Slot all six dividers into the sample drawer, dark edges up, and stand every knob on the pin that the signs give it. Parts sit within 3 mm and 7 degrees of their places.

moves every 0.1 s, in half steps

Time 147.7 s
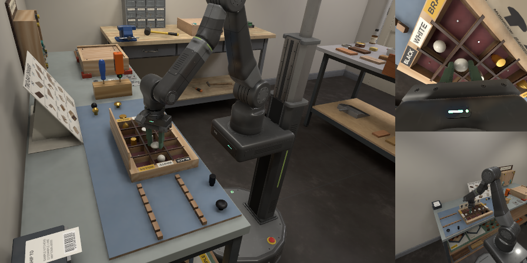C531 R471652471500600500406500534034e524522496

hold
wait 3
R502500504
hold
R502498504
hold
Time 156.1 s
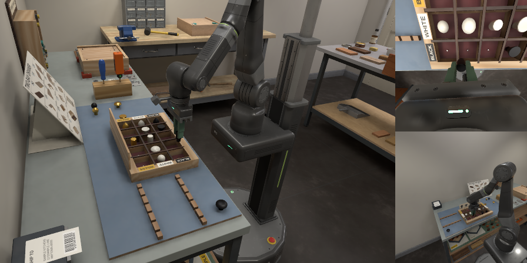C531 R490642478500600499453501588021e543512507

R439506587502508499500
R445520576501508502500
R456536562501506502500
R475540536503504501500
R491534513
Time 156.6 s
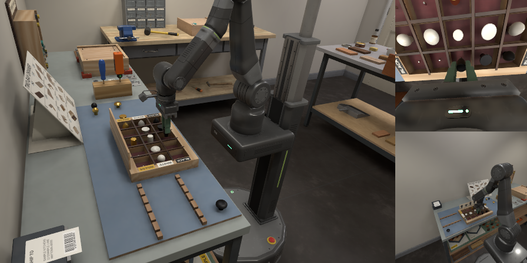C531 R479649493500600500458500591021e532515509

R501518502
hold
hold
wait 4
R502500499
hold
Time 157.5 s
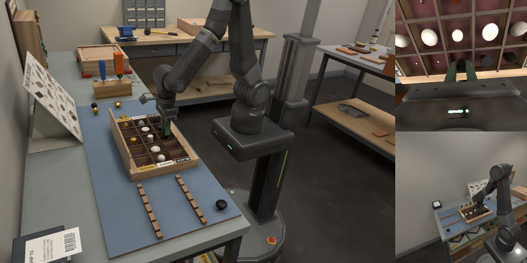C531 R479651493500600500458500591021e530516508

hold
hold
R503500501
R503504501
R503506501
R501506502
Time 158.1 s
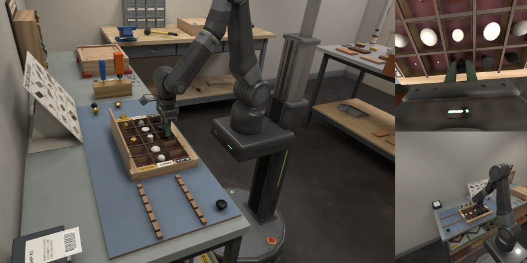C531 R479652493500600500458500591021e529516507

R500506500
R500508500498500501500
R502508499
R503508501
hold
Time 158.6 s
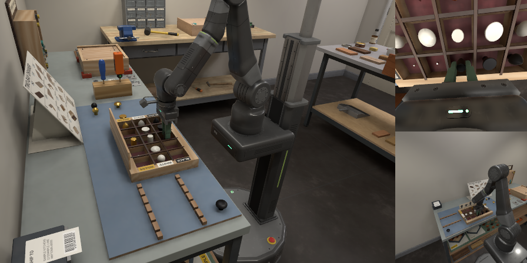C531 R479654493500600499458501591021e527517506

hold
hold
R500500500500500500510
R500500500500500500506
hold
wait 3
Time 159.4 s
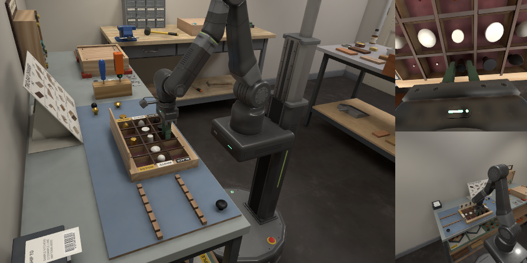C531 R479655493500600499458501591027e527518506

R501490502
R501472502
R497448503
R491422509
R471430522500500500509
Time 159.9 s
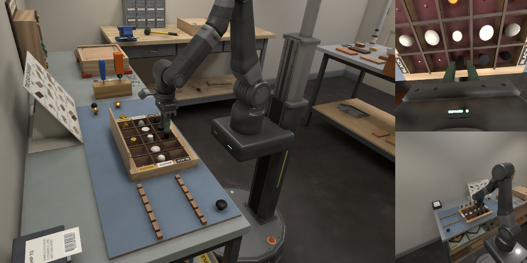C531 R478644494500600499458501591027e535514511

R437464540
R413494551
R407508556
R408510558
R409510557
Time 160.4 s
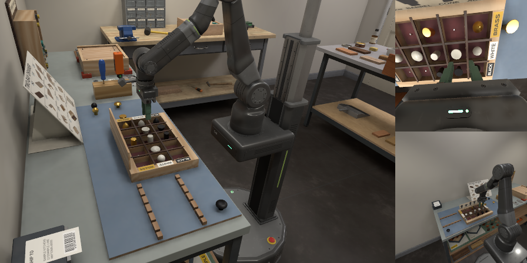C531 R455640507500600499458501591036e522518515

R411508556
R411508556
R409508557
R409508557
R411508556
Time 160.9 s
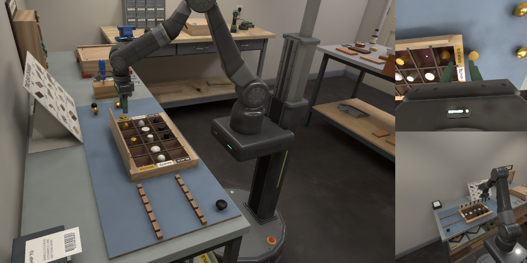C531 R430643523500600499458501591036e503528520

R411508556
R410508554
R410510554
R414508552
R418508551
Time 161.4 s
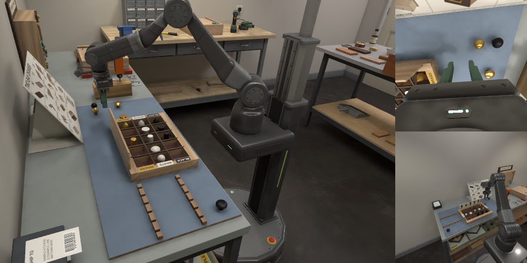C531 R404646538500600499458501591036e485543527

R433506542
R455504527503500501500
R478498514
hold
hold
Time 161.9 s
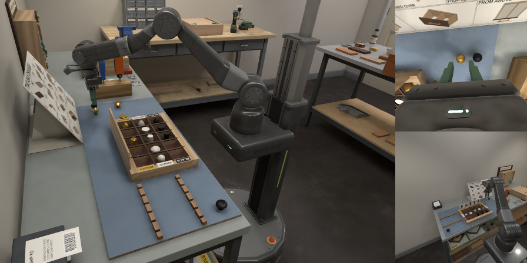C531 R393647545500600500458500591036e477553530

hold
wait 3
R503498497
hold
hold
hold
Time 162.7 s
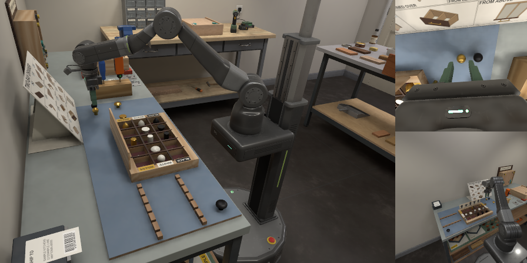C531 R393647545500600500458500591036e477553530

R504508500
R504522500
R502536499
R502542499
R504536498
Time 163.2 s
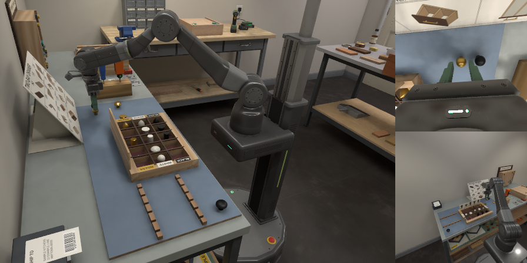C531 R393654545500600500458500591036e475556530

R504524498
R504512498
hold
hold
R503498501500500500464
hold
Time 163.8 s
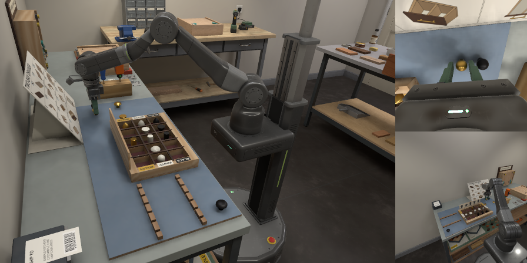C531 R393658545500600500458500591036e474557530

hold
hold
hold
hold
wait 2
R502482499
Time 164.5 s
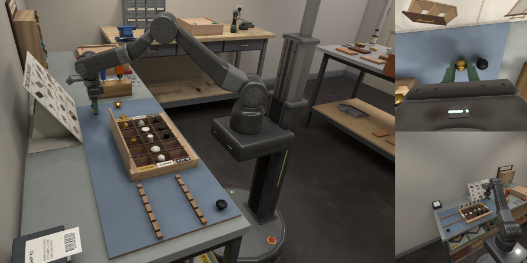C531 R393658545500600500458500591026e474557530

R503464497
R510438493
R522424486
R546442466
R569474444
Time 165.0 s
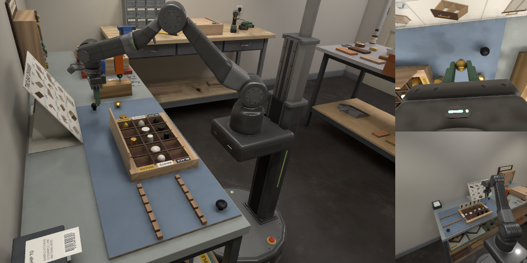C531 R400644539500600500458500591026e482547528

R580490435
R583494436
R583498436
R582498434
R578498429
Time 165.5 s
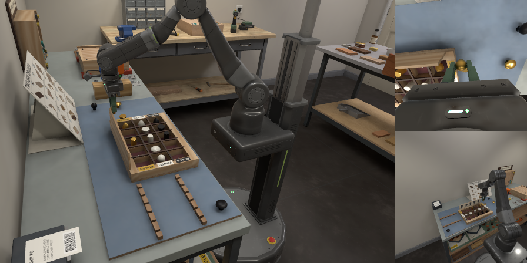C531 R422643521500600500458500591026e497532519

R573498425
R564498418
R557498412
R551498411
R549498410
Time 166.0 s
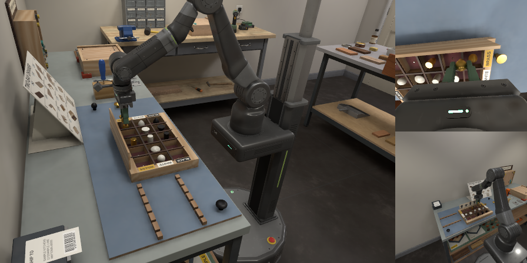C531 R439643498500600501458499591026e509526510

R549498410
R549498410
R546498409
R546498409
R546498409
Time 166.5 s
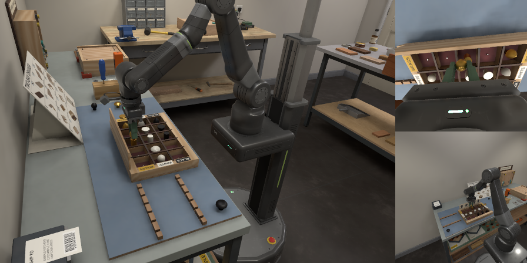C531 R452644472500600501458499591026e517525499

R547498410
R547498410
R544502414
R534522436
R523540463
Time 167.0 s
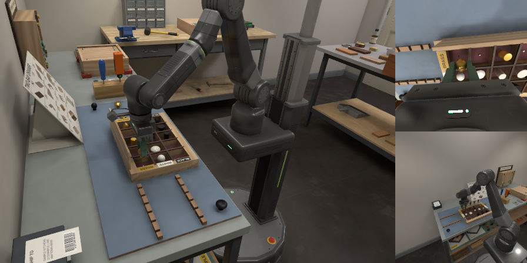C531 R463647450500600501458499591026e522526488

R510540484
R504528498
R502512504
hold
hold
hold
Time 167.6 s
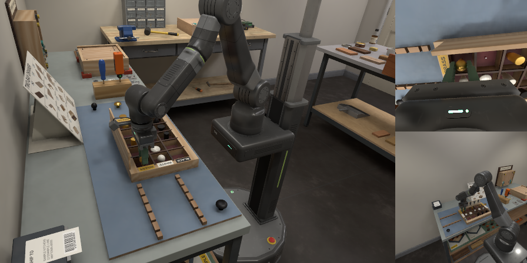C531 R464652449500600500458500591026e520529484

hold
hold
R499498503
R498500505
hold
R501498502
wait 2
R503500501
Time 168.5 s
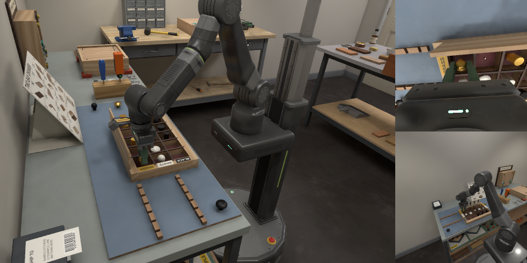C531 R463653450500600500458500591026e520529484

R501504502
R501506502
R501506502
R502506504
R502506504
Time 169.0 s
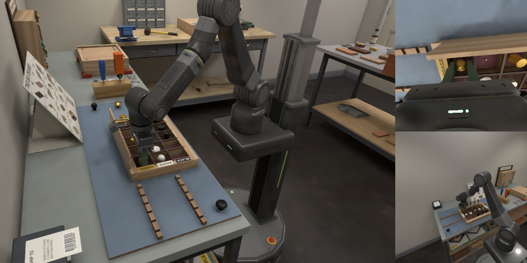C531 R463655450500600500458500591026e519530484

R501508502
R501508502
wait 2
R501500502500500500510
R501500502500500500506
hold
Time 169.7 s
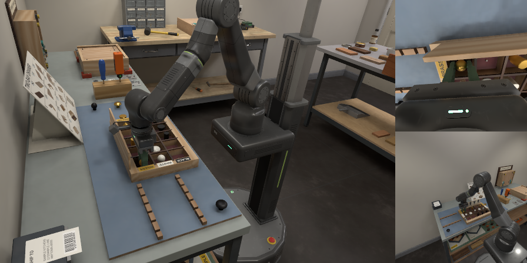C531 R463656450500600500458500591026e518531483

hold
R501496502
R501480502
R504462498
R519446489500502500500
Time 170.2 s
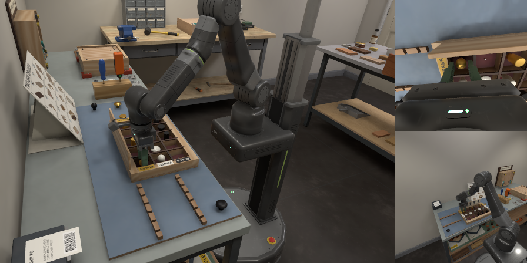C531 R463652449500600500458500591032e520529484

R538440478500504500519
R562462463500506500500
R582490449500508500500
R588502442500510500500
R589502444499510498500
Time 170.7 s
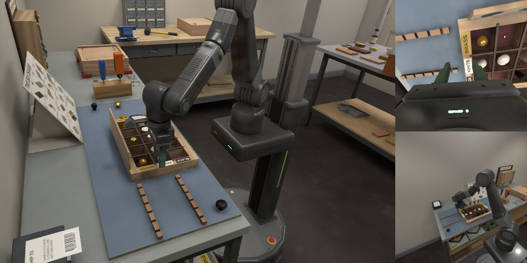C531 R481645438500600501464499593051e533524484

R589502444499510498500
R590502446498510501500
R590504446498510501500
R587502445499510498500
R587502445499510498500
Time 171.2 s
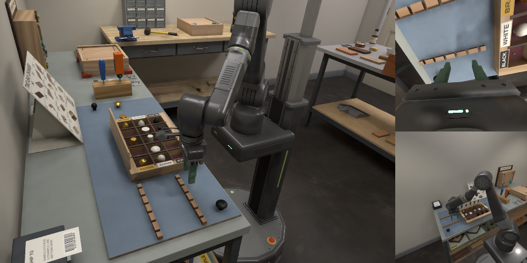C531 R506646422500600500473500596051e545524478

R587502445499510498500
R584502448500510500500
R577502452500508500500
R557500465497506499500
R535500480497504499500
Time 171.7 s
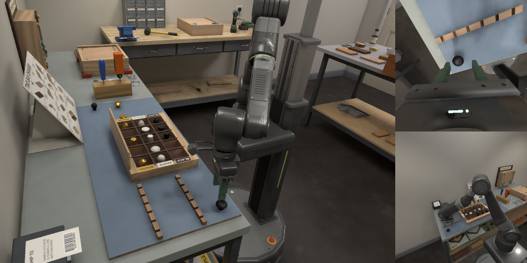C531 R527647408500600500482500598051e555526472

R516500493
hold
hold
hold
hold
R500510500
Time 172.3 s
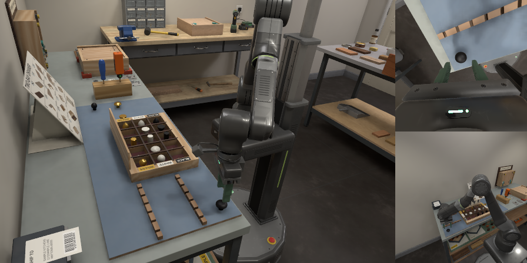C531 R529647407500600500482500598051e556526471

R500524500
R499538503
R499544503
R499538503
R501526502
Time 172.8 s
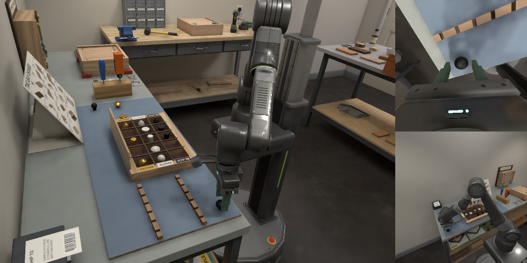C531 R529657407500600500482500598051e555530465

R502514504
hold
hold
R499498503500500500460
R499498503500500500460
R500498500500500500460
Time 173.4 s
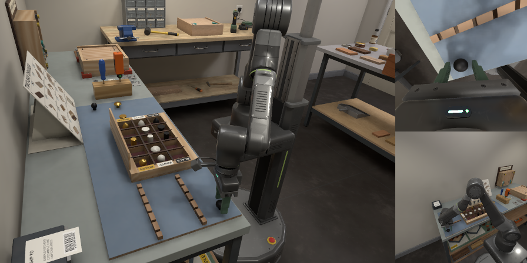C531 R529659407500600500482500598051e554531464

hold
R501498502500500500460
R502498504500500500490
R499498503500500500490
R499498503500500500490
hold
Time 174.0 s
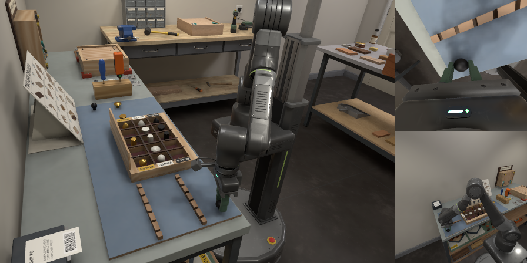C531 R529659407500600500482500598034e554531464

hold
R501498502
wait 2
R501482502
R499464503
R496440511
R489426520500504500500
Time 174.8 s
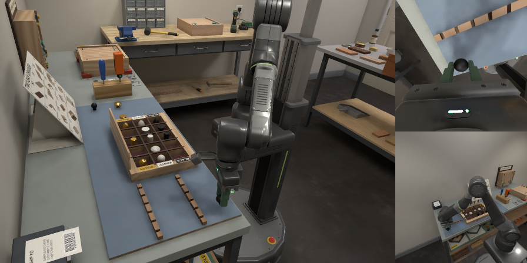C531 R528651408500600500482500598034e555528469

R473444547500510500500
R459474574500516500500
R451490584500518500500
R450496587500518500500
R450500589500518500500
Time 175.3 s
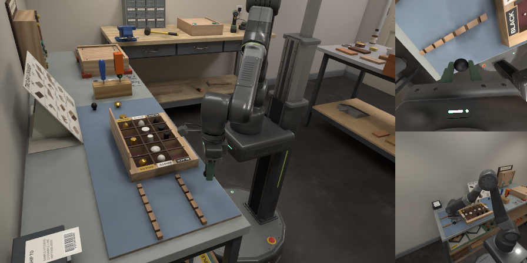C531 R517644426500600499496501600034e551520483

R450500589501518502500
R450498587501518502500
R451498586500518500500
R451498586500518500500
R450498587503518501500
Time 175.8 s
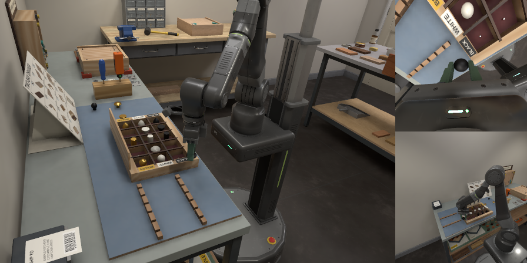C531 R503644450500600499514501599034e546516495

R450498587503518501500
R450498587500518500500
R450500587500518500500
R452504583501516502500
R465522562501512502500
